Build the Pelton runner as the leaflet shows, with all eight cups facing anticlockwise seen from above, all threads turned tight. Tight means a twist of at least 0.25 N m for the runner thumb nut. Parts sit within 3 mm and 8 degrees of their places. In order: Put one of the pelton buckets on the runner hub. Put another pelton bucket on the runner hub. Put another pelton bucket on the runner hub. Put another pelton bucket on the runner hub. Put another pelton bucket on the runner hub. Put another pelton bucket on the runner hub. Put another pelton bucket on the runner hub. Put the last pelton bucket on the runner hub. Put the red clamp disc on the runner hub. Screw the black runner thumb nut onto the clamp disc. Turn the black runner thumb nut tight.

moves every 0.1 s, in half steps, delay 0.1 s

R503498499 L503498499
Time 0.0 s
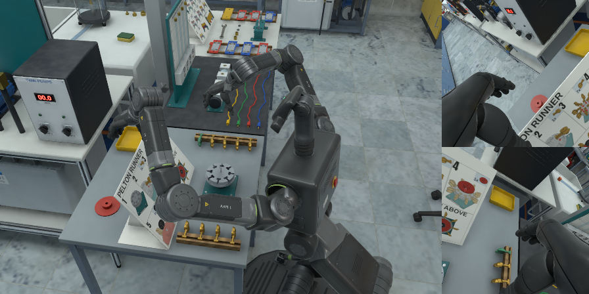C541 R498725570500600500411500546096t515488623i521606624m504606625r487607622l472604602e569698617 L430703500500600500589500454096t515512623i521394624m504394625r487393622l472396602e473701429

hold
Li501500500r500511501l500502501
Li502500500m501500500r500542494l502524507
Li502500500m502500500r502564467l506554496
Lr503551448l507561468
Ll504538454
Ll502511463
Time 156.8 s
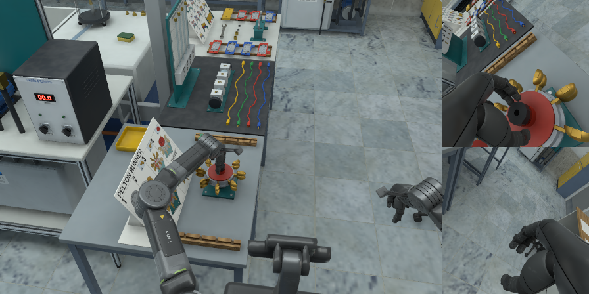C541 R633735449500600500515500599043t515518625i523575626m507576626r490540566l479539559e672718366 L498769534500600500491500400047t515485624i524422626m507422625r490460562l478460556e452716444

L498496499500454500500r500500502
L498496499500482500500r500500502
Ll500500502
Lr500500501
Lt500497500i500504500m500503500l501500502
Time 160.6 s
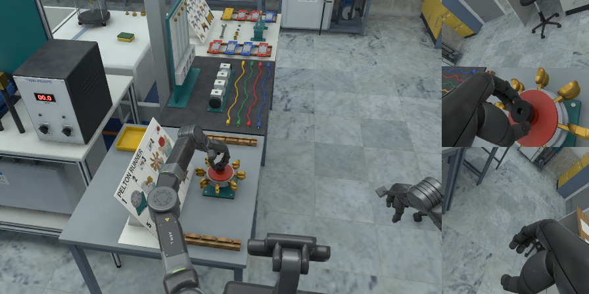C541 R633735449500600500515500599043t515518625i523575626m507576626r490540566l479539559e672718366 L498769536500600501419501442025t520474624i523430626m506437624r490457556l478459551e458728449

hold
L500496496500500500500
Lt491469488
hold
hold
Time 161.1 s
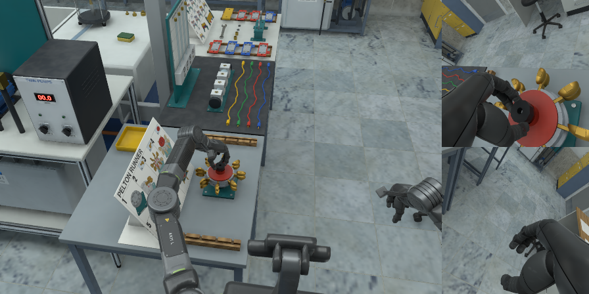C541 R633735449500600500515500599043t515518625i523575626m507576626r490540566l479539559e672718366 L498769536501600501419501441025t517474624i523430626m506437624r490457556l478459551e458728449

hold
Lt496475491i499518495m500507497
L502494494t497490498i500507499m500503499
Lt500501500i500499500m500499500
L502490494t500501500i500499500m500499500
L501468491t500501500i500498500m500498500
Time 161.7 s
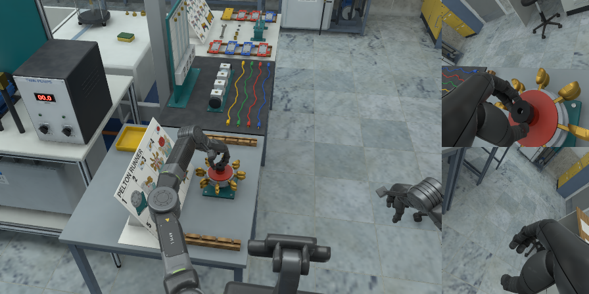C541 R633735449500600500515500599043t515518625i523575626m507576626r490540566l479539559e672718366 L498768536501600501419501442030t516476624i523428626m506436625r490457556l478459551e459728449

L498442485t500501500i500498500m500498500
L493420467t500504499i500496499m500495499r500500501l500500501
L488412448t499509500i500492499m500488500r500500503l500501503
L484414428t499513500i500488499m501484500r500501503e429456459
L482418413t499516501i500485500m501482501r500502507l501502505e424458451
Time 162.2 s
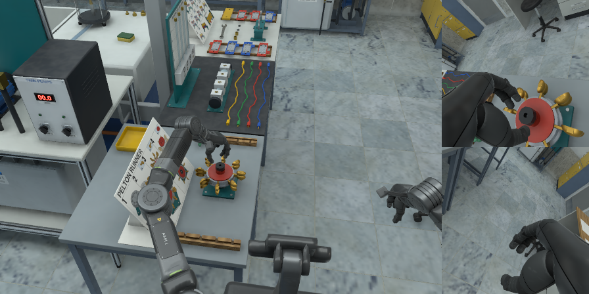C541 R633735449500600500515500599043t515518625i523575626m507576626r490540566l479539559e672718366 L497751528501600501418501442043t516482624i523422625m506426625r490458558l478459553e453721446

L482420405i500491500r500501504l500500503e427464446
L484428409r500500504l500500503
L487442428r500500502l500500502
L490462449m500499500r500500502
L494478472r500500502
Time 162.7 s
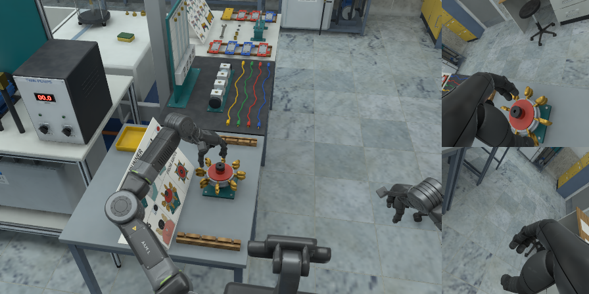C541 R633735449500600500515500599043t515518625i523575626m507576626r490540566l479539559e672718366 L493733506501600501418501442070t515496625i523411625m506411625r490459564l478460558e435713433

L498490489r500500502l501500501
Lr500501501
hold
Ll500501501
hold
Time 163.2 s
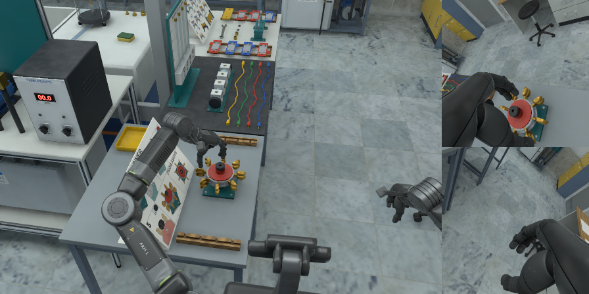C541 R633735449500600500515500599043t515518625i523575626m507576626r490540566l479539559e672718366 L493731504501600501418501442070t515496625i523411625m506411625r490460566l479461559e433712431

hold
hold
hold
hold
hold
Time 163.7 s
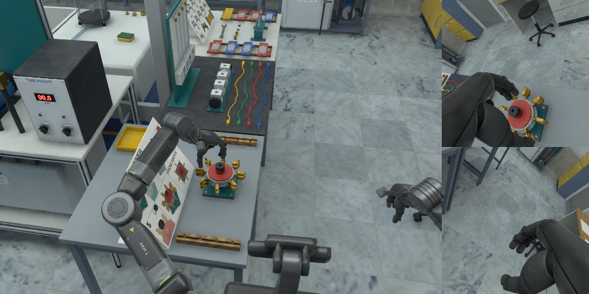C541 R633735449500600500515500599043t515518625i523575626m507576626r490540566l479539559e672718366 L493731504501600501418501442070t515496625i523411625m506411625r490460566l479461560e433712431

done
